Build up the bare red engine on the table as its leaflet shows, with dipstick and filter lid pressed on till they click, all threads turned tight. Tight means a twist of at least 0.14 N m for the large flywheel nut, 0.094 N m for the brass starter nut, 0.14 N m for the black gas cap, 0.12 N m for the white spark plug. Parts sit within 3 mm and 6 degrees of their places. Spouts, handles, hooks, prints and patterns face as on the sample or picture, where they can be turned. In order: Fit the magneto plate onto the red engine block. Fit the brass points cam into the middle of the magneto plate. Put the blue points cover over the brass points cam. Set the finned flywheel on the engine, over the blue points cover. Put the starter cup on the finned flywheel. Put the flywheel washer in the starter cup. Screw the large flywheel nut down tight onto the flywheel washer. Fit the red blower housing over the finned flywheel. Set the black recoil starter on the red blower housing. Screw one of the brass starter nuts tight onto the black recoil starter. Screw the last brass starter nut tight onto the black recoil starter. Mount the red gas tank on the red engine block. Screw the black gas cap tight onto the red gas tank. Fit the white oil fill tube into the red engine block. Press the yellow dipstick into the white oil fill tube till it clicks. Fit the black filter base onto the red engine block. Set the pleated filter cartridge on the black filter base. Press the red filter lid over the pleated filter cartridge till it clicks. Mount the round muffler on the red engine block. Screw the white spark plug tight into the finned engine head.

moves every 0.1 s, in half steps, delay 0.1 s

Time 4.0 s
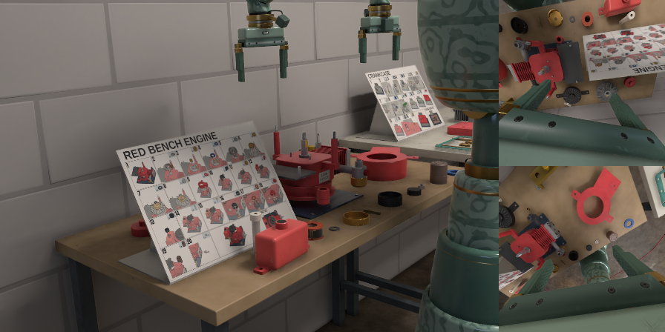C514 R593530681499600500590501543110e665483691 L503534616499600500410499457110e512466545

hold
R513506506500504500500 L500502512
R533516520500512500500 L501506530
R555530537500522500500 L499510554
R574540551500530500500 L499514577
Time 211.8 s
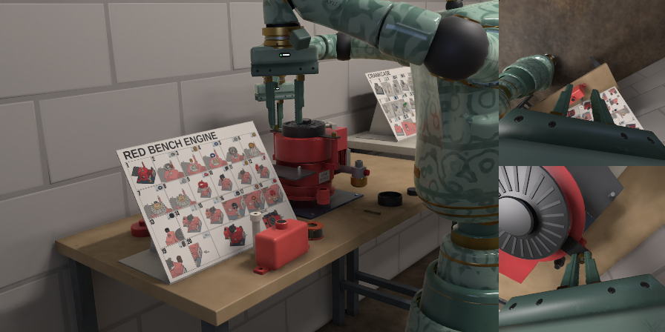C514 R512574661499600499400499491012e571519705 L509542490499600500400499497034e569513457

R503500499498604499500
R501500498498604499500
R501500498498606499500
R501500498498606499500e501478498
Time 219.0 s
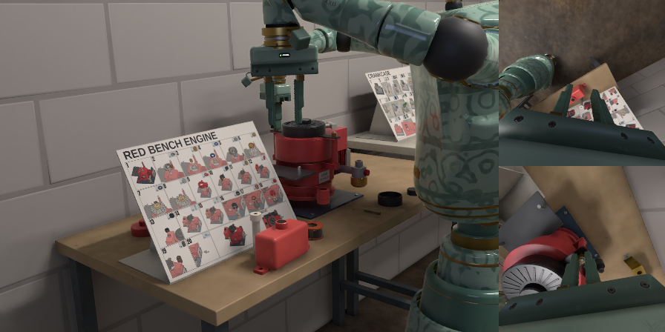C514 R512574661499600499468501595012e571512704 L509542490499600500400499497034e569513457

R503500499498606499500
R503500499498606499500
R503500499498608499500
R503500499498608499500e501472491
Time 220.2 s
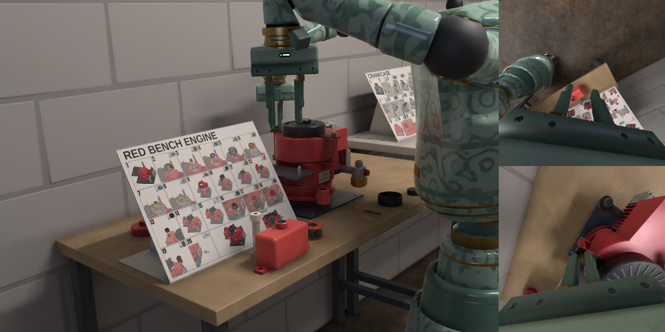C514 R512574661499600499600501500012e570500701 L509542490499600500400499497034e569513457

R501500498500488500500
R501500498500452500500
R501500498500414500500
R501500498500394500500
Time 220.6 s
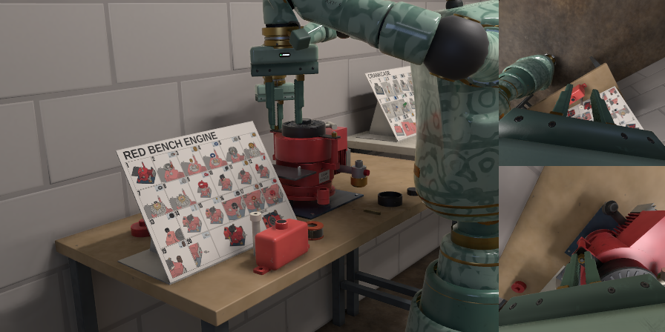C514 R512574661499600499597501524015e570501701 L509542490499600500400499497034e569513457

R502500501500388500500
R502498501500388500500
R500498500500390500500
R500500500500388500500
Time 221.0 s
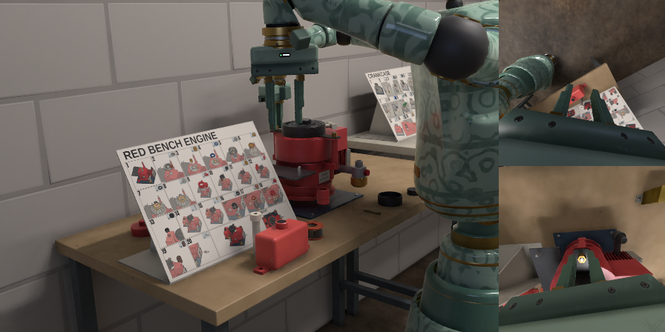C514 R512574661499600499547501588022e571507703 L509542490499600500400499497034e569513457

R502500501499388502500
R502500501499388502500
R500498500500390500500
R500498500502390501500e499514502
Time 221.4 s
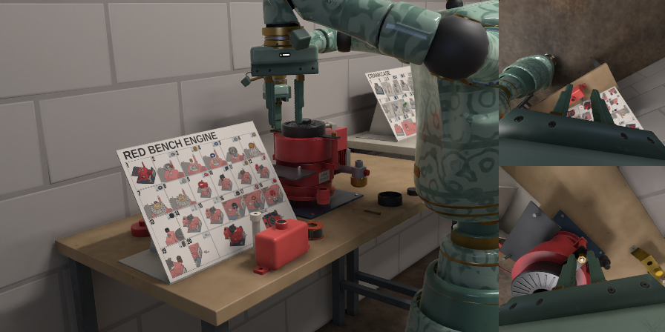C514 R512574661499600498466501594022e571512704 L509542490499600500400499497034e569513457

R501500498502388501500
R503500499500388500500
R502498501500390500500
R502500501500390500500
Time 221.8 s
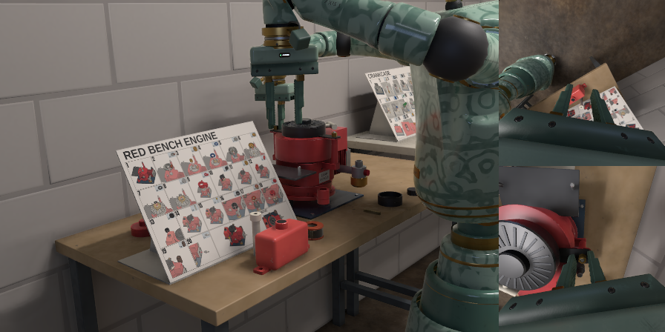C514 R512574661500600498407500538022e571516705 L509542490499600500400499497034e569513457

R500500500500388500500
R500500500499388502500
R500498500499390502500
R502498501502390501500
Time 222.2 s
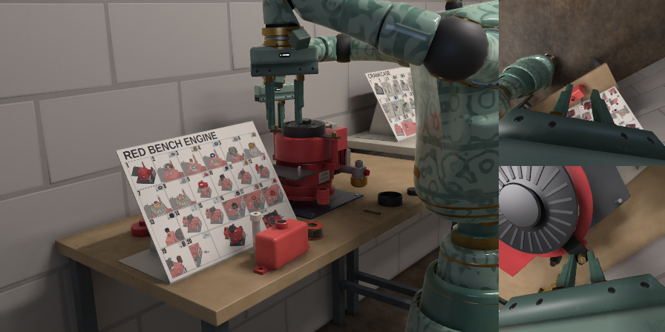C514 R512574661500600498410499457022e571521705 L509542490499600500400499497034e569513457

R502500501502396501500e500512500
R501500498500436500500
R501498498500476500500
hold
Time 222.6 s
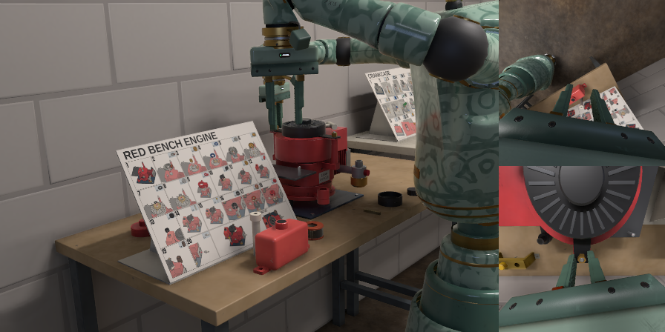C514 R512574661500600499450499413022e571524705 L509542490499600500400499497034e569513457

hold
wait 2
R500500500500504500478
R502500501500512500500
R500500500500546500500
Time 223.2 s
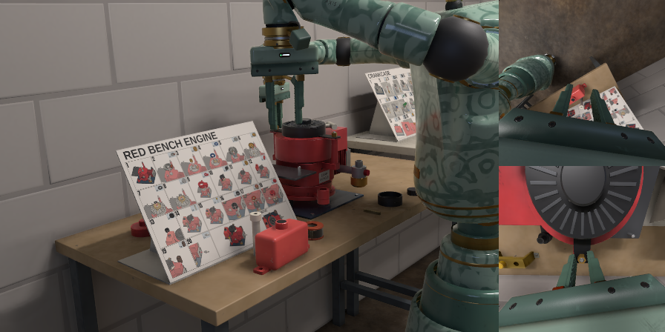C514 R512574661500600499450499413014e570524705 L509542490499600500400499497034e569513457

R500500500500586500500
R500500500500606500500
R502500501500610500500
R502500501500610500500
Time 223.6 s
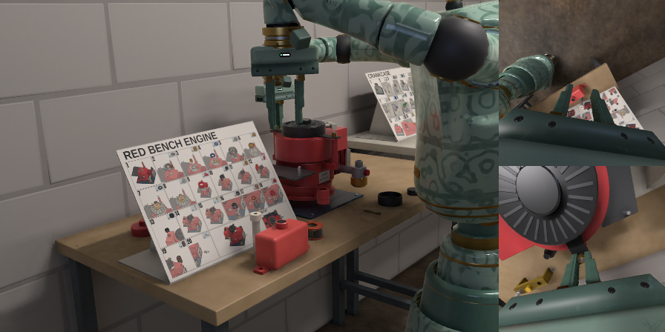C514 R512574661500600499412499452012e571521705 L509542490499600500400499497034e569513457

R502500501500610500500
R502500501500612500500
R502500501498612499500
R502500501498612499500e501476498
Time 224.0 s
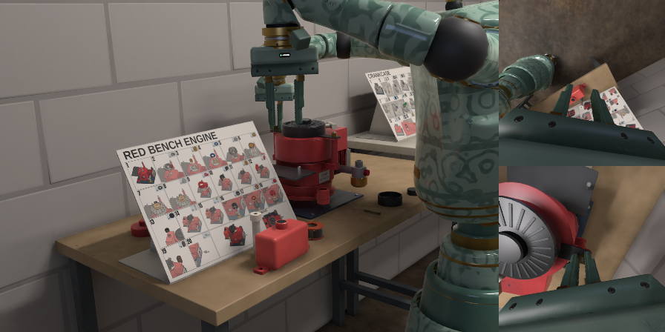C514 R512574661499600499405499532012e571517705 L509542490499600500400499497034e569513457

R502500501500610500500
R503500499501610498500
R503500499499610497500
R503500499498612499500
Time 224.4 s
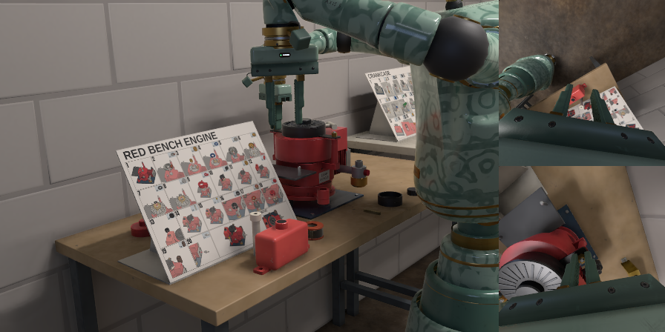C514 R512574661499600499460501592012e571513704 L509542490499600500400499497034e569513457

R503500499500612500500
R503500499498610499500
R503500499498610499500e498470492
R503500499498610499500
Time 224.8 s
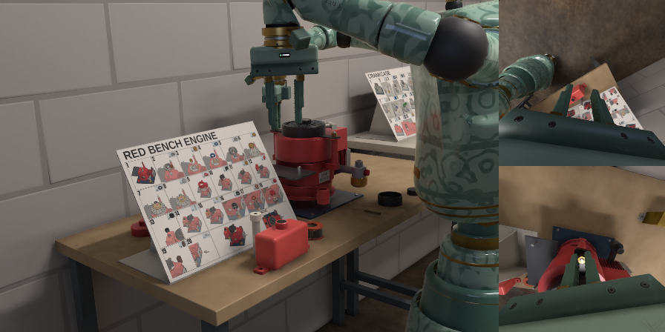C514 R512574661498600499542502591012e571508703 L509542490499600500400499497034e569513457

R503500499498612499500
R503500499499612497500
R503500499498602499500
R501500498500564500500
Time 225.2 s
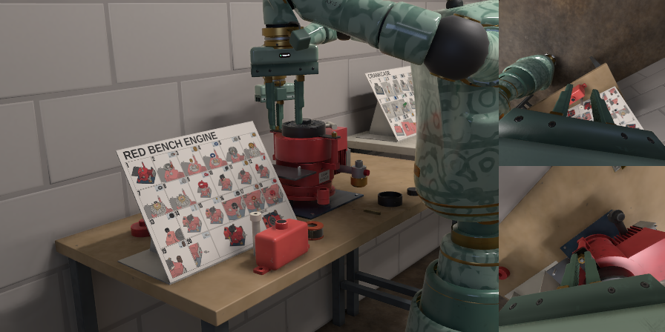C514 R512575661499600499595501530012e571502701 L509543490499600500400499497034e569512457

hold
R501500498500504500500
hold
hold
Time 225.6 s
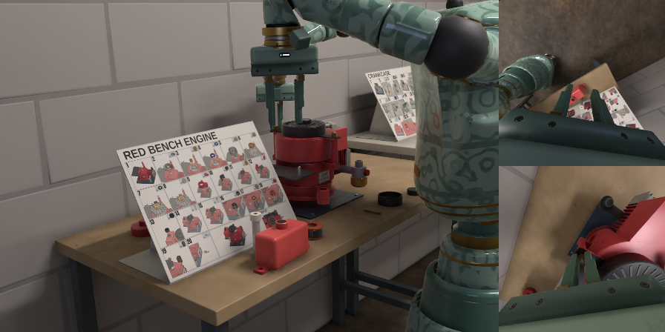C514 R512575661499600499600501501012e570501701 L509542490499600500400499497034e569512457

R501500498500496500510
R501500498500488500500
R501498498500452500500
R502498501500414500500
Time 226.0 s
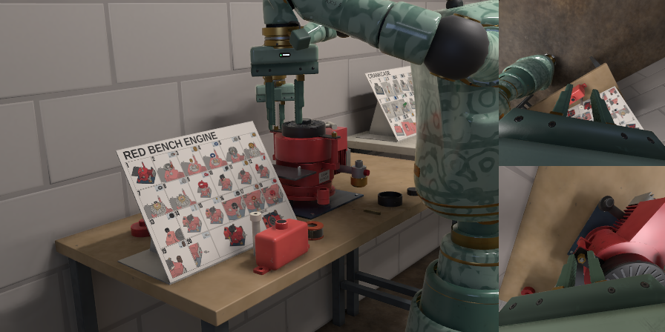C514 R512575661499600499600501505022e570501701 L509542490499600500400499497034e569512457

R502500501500394500500
R500500500500390500500
R500498500499390502500
R500498500499390502500
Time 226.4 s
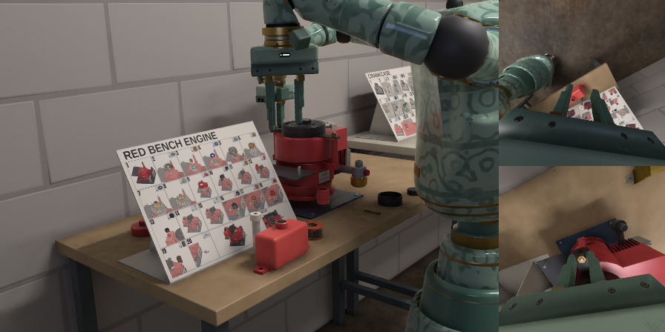C514 R512575661499600499571501570022e571506702 L509542490499600500400499497034e569512457

R502500501500388500500
R502500501502388501500
R500500500502390501500
R501500498500390500500
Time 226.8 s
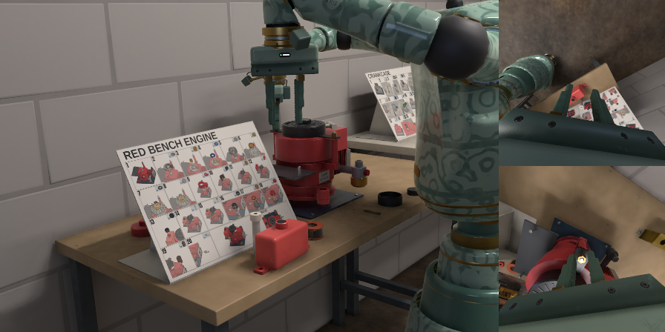C514 R512574661499600498496501600022e571511704 L509542490499600500400499497034e569512457

R503500499500388500500
R502498501500388500500e501514503
R500498500500390500500
R500498500499390502500
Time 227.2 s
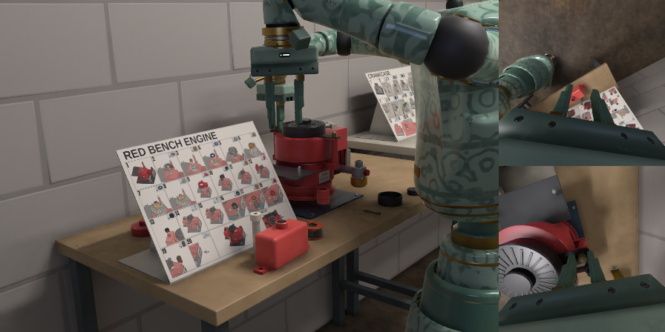C514 R512575661499600498423501564022e571515705 L509542490499600500400499497034e569513457

R502500501499390502500
R502500501502388501500
R500500500502388501500
R501500498500390500500
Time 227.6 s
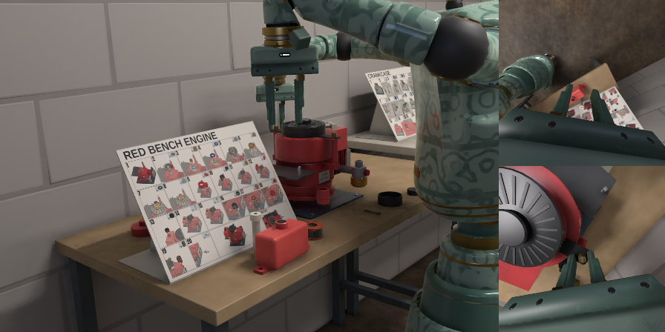C514 R512574661499600499401499486022e571520705 L509542490499600500400499497034e569513457

R500500500500390500500
R502498501500396500500
R502498501500434500500
R501500498
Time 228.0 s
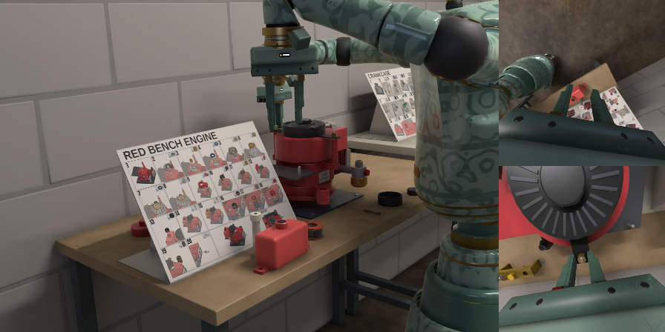C514 R512574661500600499443499418022e570524704 L509542490499600500400499497034e569513457

hold
hold
hold
hold
R502498501499502502478
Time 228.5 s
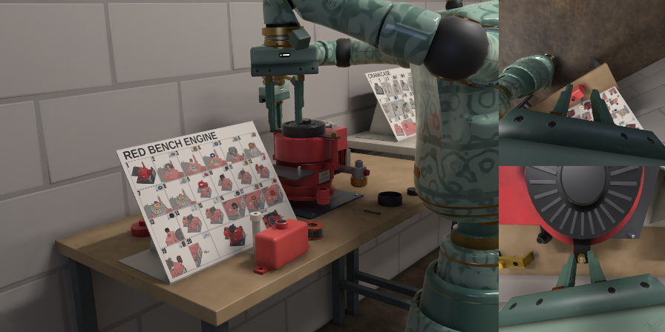C514 R512575661500600499451499413022e570525704 L509542490499600500400499497034e569513457

R502498501499510502500
R502500501500546500500
R500500500501586498500e498478499
R500500500500606500500
